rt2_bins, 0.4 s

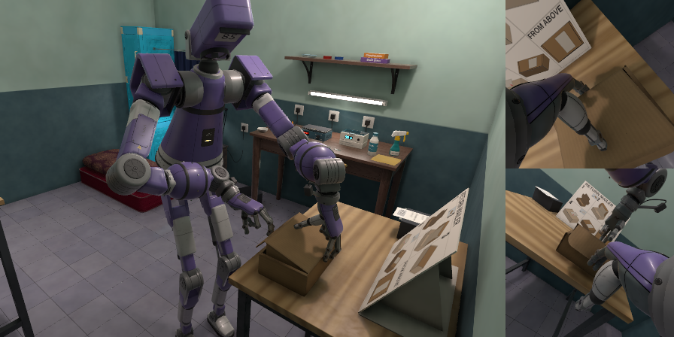R 376 -7 849, 31 12 -94, 88 34 33, 77, tips 15 0 125, 24 93 126, 6 89 125, -10 40 66. L 558 42 895, -51 -15 -85, -81 -25 53, 96, tips 15 12 123, 24 -110 123, 7 -111 124, -10 -40 66. Base. Camera 1042 -592 1429, -72 59 -38, 62 78 5

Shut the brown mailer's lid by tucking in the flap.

0 140 132 143 124 140 128 32 128 128 128 128 128 128 127 131 128 128 128 128 129 129 130 125 139 128 21 128 128 128 128 130 129 127 130 128 128 128 128 128 128 128
